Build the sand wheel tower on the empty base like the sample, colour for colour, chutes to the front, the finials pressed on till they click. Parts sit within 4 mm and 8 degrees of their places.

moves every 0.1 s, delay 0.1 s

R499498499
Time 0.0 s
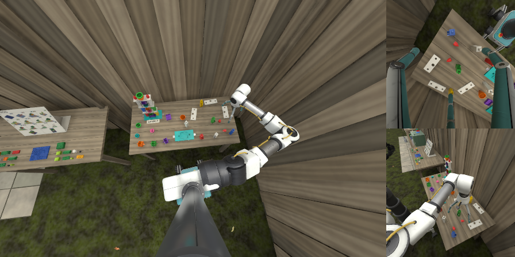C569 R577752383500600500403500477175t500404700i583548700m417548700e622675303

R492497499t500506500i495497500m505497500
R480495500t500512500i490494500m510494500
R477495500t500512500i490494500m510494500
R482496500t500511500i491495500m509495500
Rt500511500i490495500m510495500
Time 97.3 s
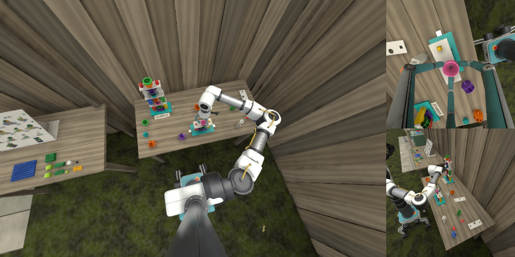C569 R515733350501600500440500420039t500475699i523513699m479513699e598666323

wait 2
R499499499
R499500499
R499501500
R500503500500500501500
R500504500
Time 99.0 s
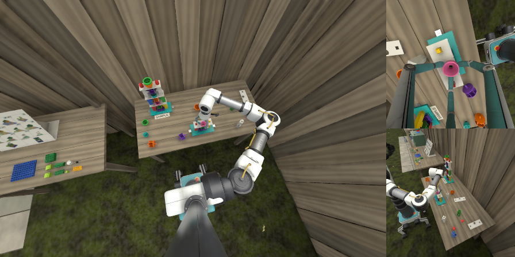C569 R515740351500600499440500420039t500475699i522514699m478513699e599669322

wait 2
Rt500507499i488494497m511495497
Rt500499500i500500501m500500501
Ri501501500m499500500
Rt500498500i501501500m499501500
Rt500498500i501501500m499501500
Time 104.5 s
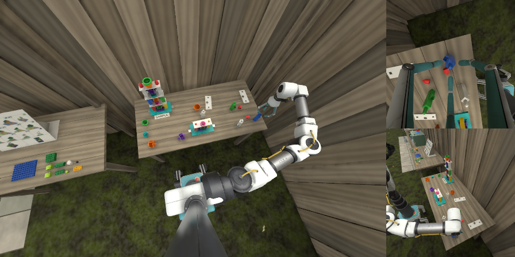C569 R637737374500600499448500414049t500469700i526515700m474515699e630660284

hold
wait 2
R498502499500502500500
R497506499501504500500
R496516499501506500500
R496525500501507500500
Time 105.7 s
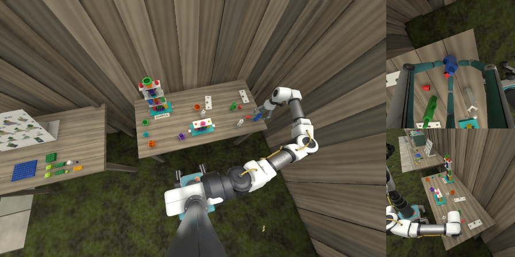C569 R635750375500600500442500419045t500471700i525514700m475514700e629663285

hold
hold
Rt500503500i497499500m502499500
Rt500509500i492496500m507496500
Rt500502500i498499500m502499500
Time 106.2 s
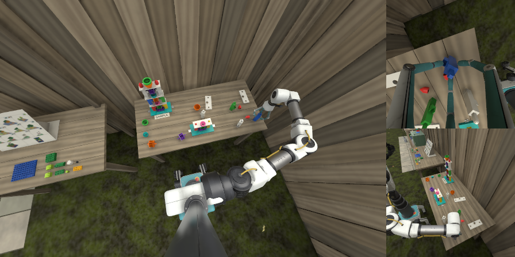C569 R635752375500600500442500419039t500474700i522513700m477513699e629663285

Rt500507498i491494498m509495498
Rt500504500i497498500m503499500
Ri496498500m504498500
Rt500499501i499500500m501500501
Rt500504498i490494496m509495497
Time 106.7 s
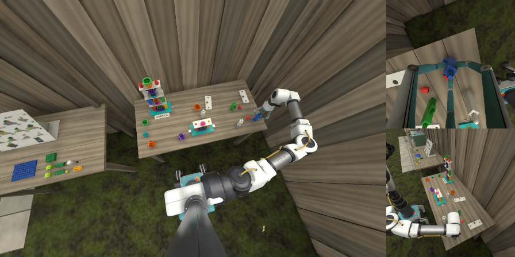C569 R635752375500600500442501419030t500480700i519510700m480511700e629663286

Rt500511495i482490493m517491493
Rt500515495i479489492m521489492
hold
R499495499t500512496
R499490499i479490492
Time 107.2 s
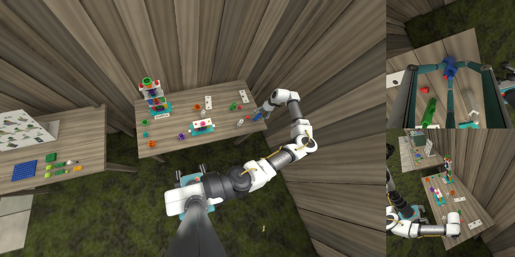C569 R635752375500600500442500419026t500482698i518509699m482509699e629663285

R499482499
R500476499
R499476498
R499480499
hold
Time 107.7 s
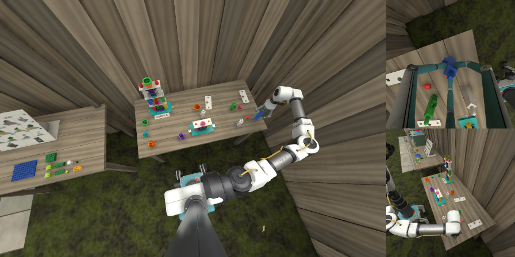C569 R635745375500600500442501419026t500482698i517509699m482509699e629662285

R499493499
hold
hold
hold
R495494498500501500500
R489490497500502500500
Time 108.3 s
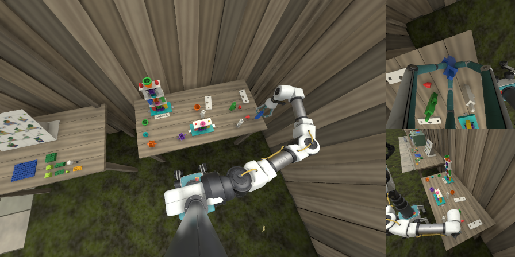C569 R635743375500600500442500419026t500482698i517509699m482509699e629661285

R477480495500504501500t500511497i478491492m521491493
R467471493500506501500
R456462491500508501500
R450456490500509500500
R445453489500510500500
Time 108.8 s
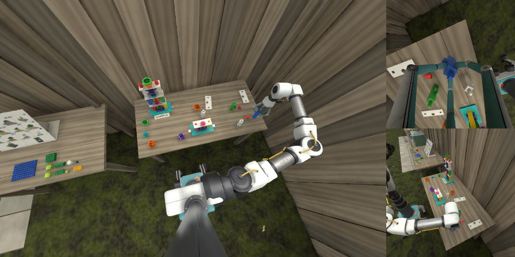C569 R622732372500600501435500424026t500482698i517509699m482510699e630659282

R444452489499510500500
R443453488499510501500
R442455489499510501500
R440462488500510501500
R437470487500511501500
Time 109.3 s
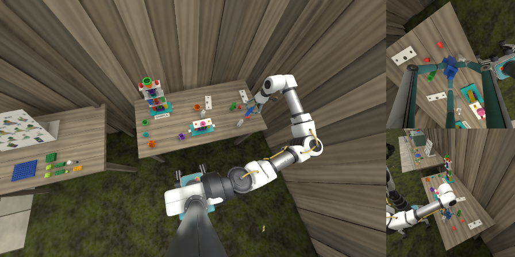C569 R599714368499600501425500434026t500482698i517509699m482510699e629658285

R433481486500511501500e490499520
R431489486499511501500
R428495486499510501500
R428497486499510501500
R427498485500510501500
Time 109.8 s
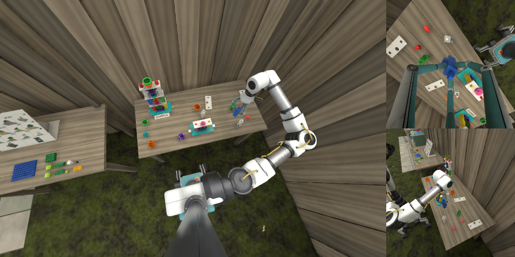C569 R571709363499600500416499446026t500482698i517509699m482510699e624658295

R427498485500510501500
R427499485500510501500t500510497m522492492
R427499486500510501500e470504536
R427499486500511501500e468503536
R427498485500511501500
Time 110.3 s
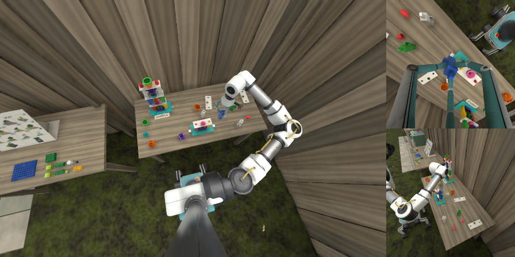C569 R541710358498600501409499459026t500482698i517509699m482510699e613660310

R428498485499511501500
R428499485499510500500
R430500486500510500500e456494534
R434502487500509501500e458491529
R445507489500508501500
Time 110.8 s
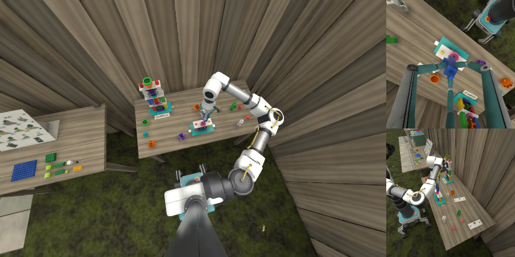C569 R512710352498600501404499473026t500482698i517509699m482510699e595659325

R459512491500506501500
R474515494
R487513496i477491491
R495508497
hold
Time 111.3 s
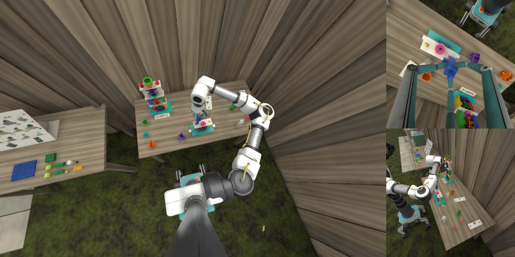C569 R502715351498600501402498478026t500482698i517509699m482510699e588660330

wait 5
R500499499
hold
hold
hold
R499499499
R499500499t500509498i476492492
R499502499
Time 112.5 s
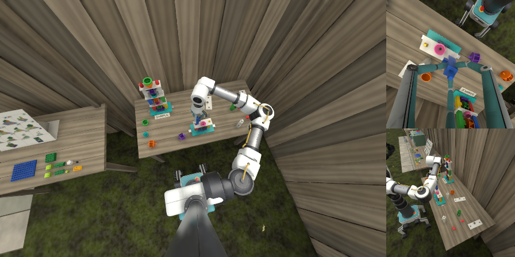C569 R502715351498600501402498478026t500482698i517509699m482510699e588661330

R498503498500501499500
R498505498
R498505498
R499506498
R499506498501500500500
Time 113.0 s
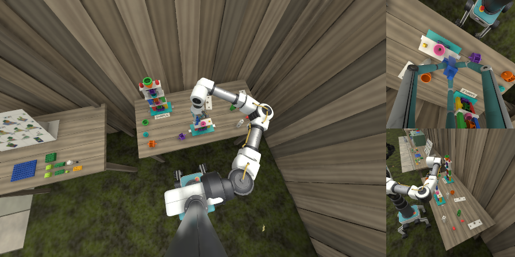C569 R501718350498600501402499479026t500482698i517510699m482510699e587662330

R499506499
R499506499
R500506499
R500506499
R499505499i476492491m523492492
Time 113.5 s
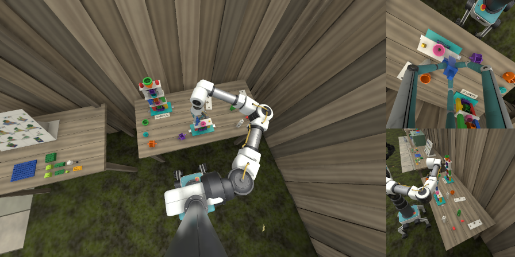C569 R501721350498600501402499479026t500482698i517510699m482510699e587663330

R499504499
R499503499
hold
hold
Rt500506498i482494494m517494494
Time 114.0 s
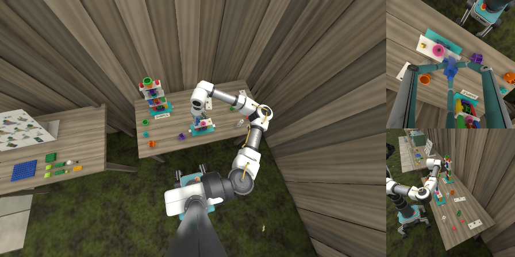C569 R501722351498600502402499479028t500482698i518510699m481511699e588664330

Rt500502499i494498498m506498498
Rt500499500i501500500m499500500
Rt500499500i501501500m499501500
Rt500498500i501501500m499501500
Rt500497500i501501500m499501500
Rt500495500i504503500m496503500
Rt500494501i504503500
Rt500495501
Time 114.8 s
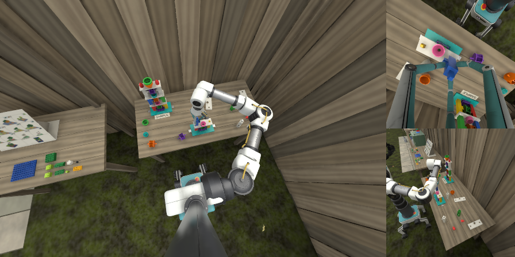C569 R501723351498600501402499479036t500477698i521512699m478513699e588664330

hold
Rt500498501i501500501m500500501
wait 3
R499498498
R499495498
R499489498
R499479499
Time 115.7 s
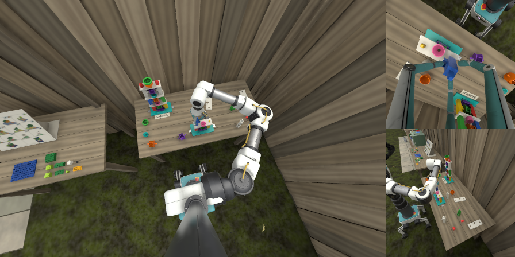C569 R501722350498600501402499479043t500472700i524514700m476514700e588664330

R500468499
R503460500500498500500
R507457502500494500500e505474498
R516462508500487499500e512471494
R526470514500479499500t500498500i502501500m498501500e520477489
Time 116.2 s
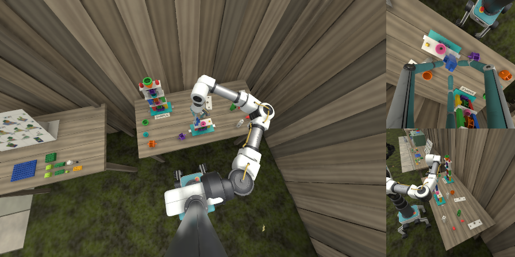C569 R503709351498600501403498475043t500472700i524514700m476514700e588655330

R538482522500469499500t500497500i503502500e525488485
R547491527500462499500m498501500
R552496531500458499500i501501500
R554498532501456499500
R554498532501455499500
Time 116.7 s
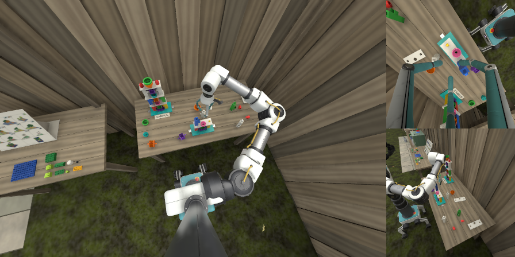C569 R520703361499600500425499434049t500469700i527516700m474515700e599653323

R555499532501455499500
R554502532501455499500
R553506532501455499500
R551512531501454499500
R550518529501454499500
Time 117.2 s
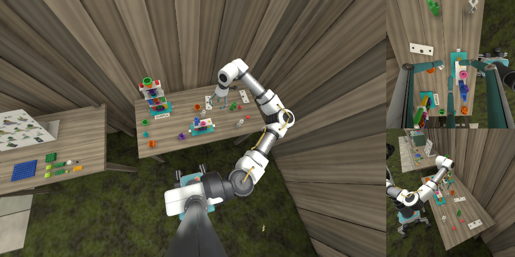C569 R542704375499600500479500402049t500469700i527516700m474515700e607654316

R548524528501454499500
R548527528501455499500
R547530528501455499500
R548530528501455499500
R548530528500455499500
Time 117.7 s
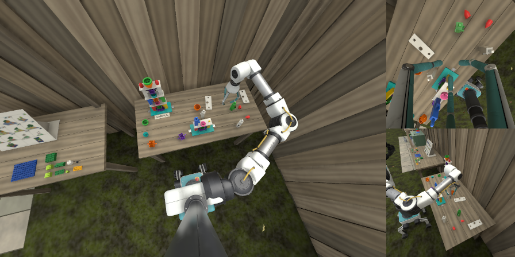C569 R562715387499600500542500409049t500469700i527516700m474515700e610658313

R548530527500455499500
R545531526501456499500
R542532524501459500500
R535532520501466500500
R527530515501474499500
